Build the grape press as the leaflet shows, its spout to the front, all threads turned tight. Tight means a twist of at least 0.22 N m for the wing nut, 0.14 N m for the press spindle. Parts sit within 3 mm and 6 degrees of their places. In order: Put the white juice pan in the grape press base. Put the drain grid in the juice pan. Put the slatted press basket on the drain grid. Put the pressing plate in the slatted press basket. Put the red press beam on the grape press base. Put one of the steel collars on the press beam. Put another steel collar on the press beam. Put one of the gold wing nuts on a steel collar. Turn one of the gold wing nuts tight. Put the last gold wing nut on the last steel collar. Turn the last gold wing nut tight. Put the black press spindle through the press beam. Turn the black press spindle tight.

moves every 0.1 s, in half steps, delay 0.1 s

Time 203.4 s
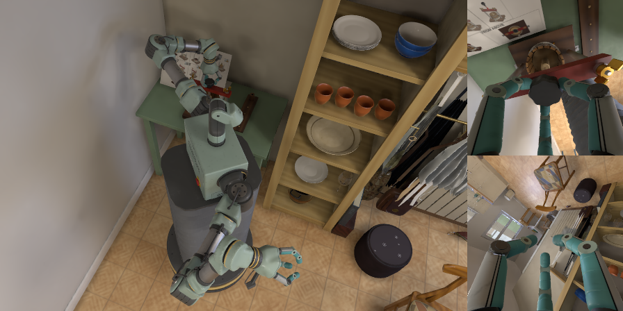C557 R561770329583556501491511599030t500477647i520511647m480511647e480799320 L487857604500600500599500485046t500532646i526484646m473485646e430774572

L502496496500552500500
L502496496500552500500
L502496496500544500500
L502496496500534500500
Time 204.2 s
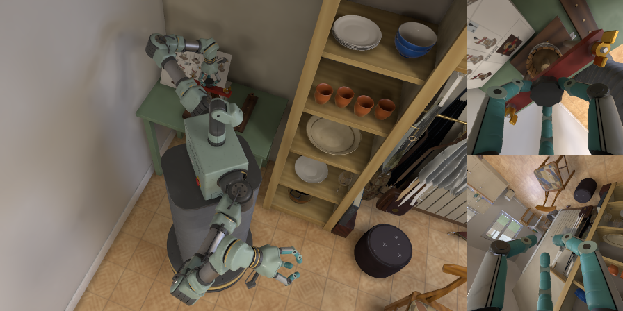C557 R561770329583556501491511599030t500477647i520511647m480511647e480799320 L488857604500600500587500450046t500532646i522481645m470488646e431773572

hold
hold
Lt500486495i486513493m519509493
Lt500499500i498501500m502501500
Lt500501500i501499500m499500500
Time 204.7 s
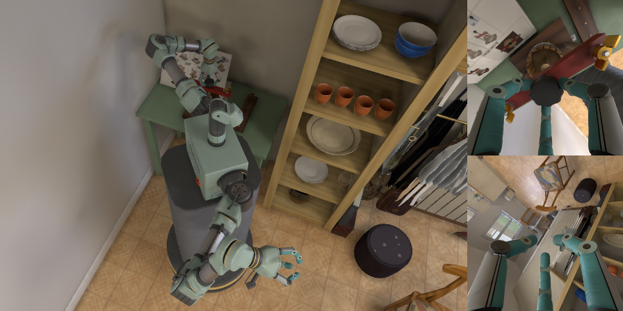C557 R561770329583556501491511599030t500477647i520511647m480511647e480799320 L487857604500600500590500456046t500532646i524483646m472486646e431773572

Lt500502500i502499500m498499500
Lt500503500i503499500m497499500
Lt500507500i507497500m494496500
Lt500516500i517493500m487491500
Lt500522500i523490500m482488500
Lt500517500i518492500m485490500
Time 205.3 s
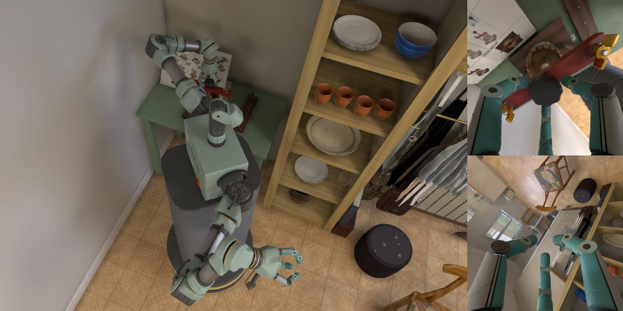C557 R561770329583556501491511599030t500477647i520511647m480511647e480799320 L487857604500600500590500456064t500541646i533478646m465482647e431773571

hold
Li503499500m496497500
Li501500500
L500488496
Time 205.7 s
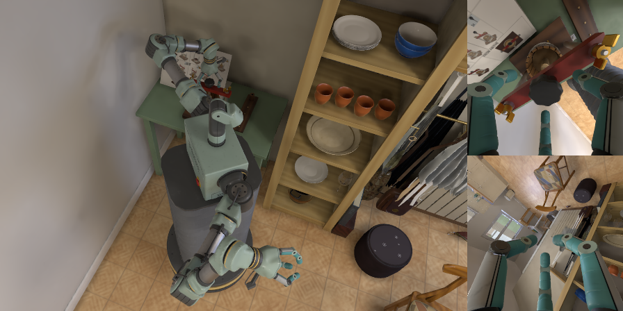C557 R561770329583556501491511599030t500477647i520511647m480511647e480799320 L487857604500600500590500456099t500558646i550471647m450472647e431773571

L497466488
L492436474
L482404452e467456452
L478390437e459450440
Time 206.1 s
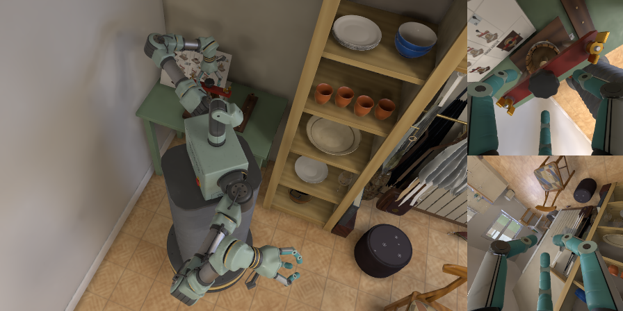C557 R561770329583556501491511599030t500477647i520511647m480511647e480799320 L487852602500600500590500456100t500558646i550471647m450471647e430771570

L478396433
L480420443
L485446456
L489468471
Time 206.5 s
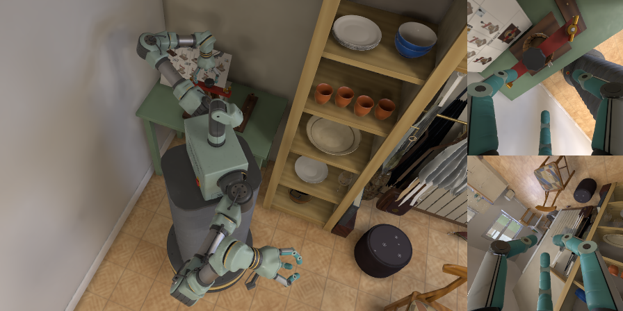C557 R561770328583556501491511599030t500477647i520511647m480511647e480799320 L483837592500600501590500456100t500558646i550471647m450471647e424764561

L495486482
L498496490
L500500496
hold
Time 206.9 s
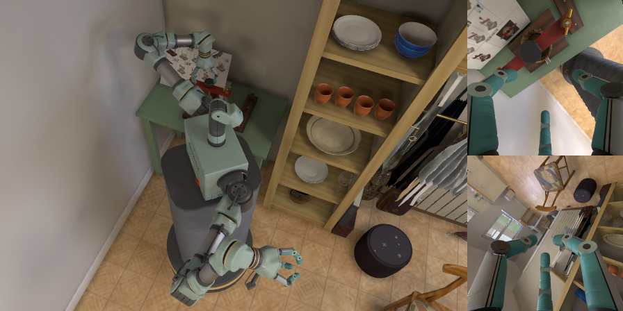C557 R561770329583556501491511599030t500477647i520511647m480511647e480799320 L482834589500600500590500456100t500558646i550471647m450471647e422762557

hold
hold
hold
L502500501
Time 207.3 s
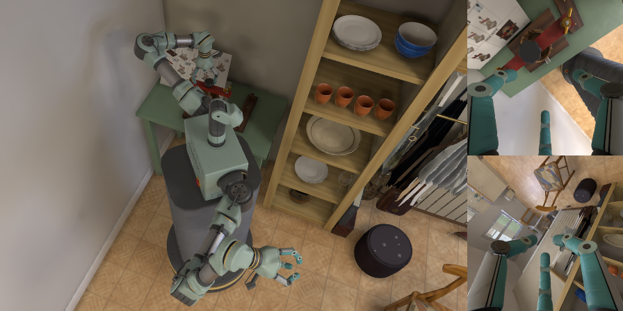C557 R561770329583556501491511599030t500477647i520511647m480511647e480799320 L482834589500600500590500456100t500558646i550471647m450471647e422762557

hold
hold
hold
